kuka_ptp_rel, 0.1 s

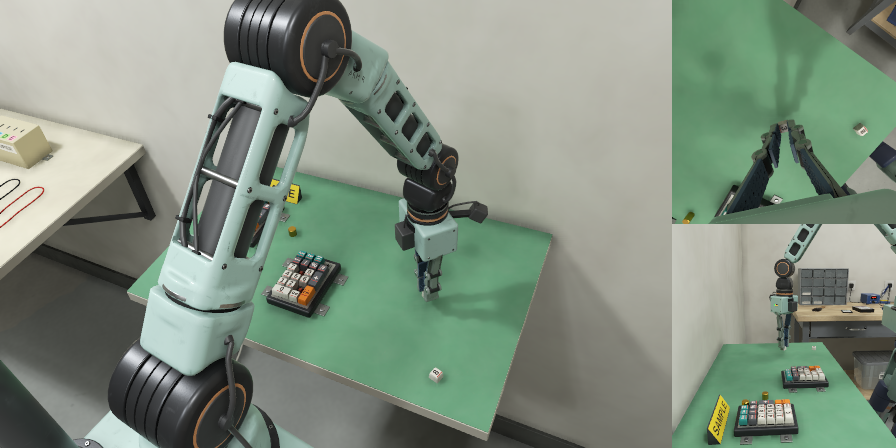R joints 0 37 -6 111 7 32 26, 491 -42 55, 1 -1 -100, -60 -80 0, 14. Torso joints 430. Base. Camera -105 -338 847, 57 46 -69, 55 -83 -10

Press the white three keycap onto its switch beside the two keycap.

PTP_REL {A1 -0.60, A2 -1.50, A3 2.69, A4 1.84, A5 -2.89, A6 -0.24, A7 -6.05}
GRIP(12.0)
